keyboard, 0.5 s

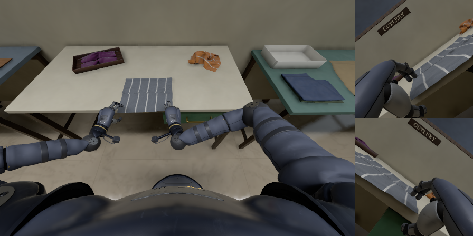R -52 554 396, -14 71 69, -14 -71 69, 60, tips 15 9 124, 24 84 125, 6 84 125, -10 40 66, -21 39 60. L -328 553 392, 11 71 70, -10 71 -70, 60, tips 15 -9 124, 24 -84 125, 6 -84 125, -10 -40 66, -22 -39 59. Base. Head 0 57. Camera 1403, 0 84 54, 100 0 0

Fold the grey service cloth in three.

R> a1 f18 w8 x1 L> f19 w3
